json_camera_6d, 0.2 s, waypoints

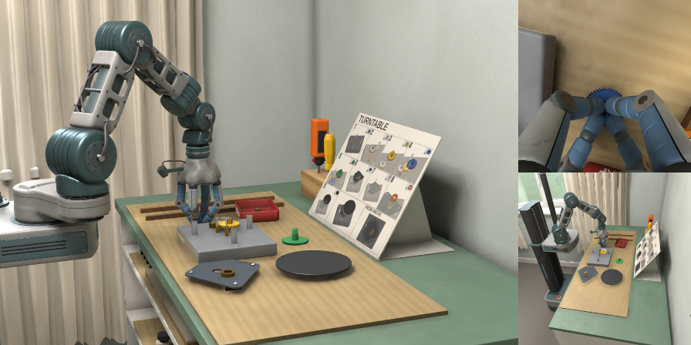R -147 116 2055, 2 98 21, 24 -21 95, 9, tips 0 -14 157, 15 0 157, 0 14 157, -14 0 157. Base. Camera 578, -2 -98 -21
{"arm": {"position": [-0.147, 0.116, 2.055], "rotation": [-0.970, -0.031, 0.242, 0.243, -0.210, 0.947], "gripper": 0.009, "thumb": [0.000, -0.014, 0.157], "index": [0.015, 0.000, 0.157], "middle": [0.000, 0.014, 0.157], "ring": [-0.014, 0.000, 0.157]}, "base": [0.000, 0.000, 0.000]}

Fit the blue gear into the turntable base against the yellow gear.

{"arm": {"position": [-0.147, 0.116, 2.055], "rotation": [-0.970, -0.031, 0.242, 0.243, -0.210, 0.947], "gripper": 0.000, "thumb": [0.000, -0.006, 0.153], "index": [0.003, 0.000, 0.151], "middle": [0.000, 0.002, 0.151], "ring": [-0.003, 0.000, 0.151]}, "base": [0.000, 0.000, 0.000]}
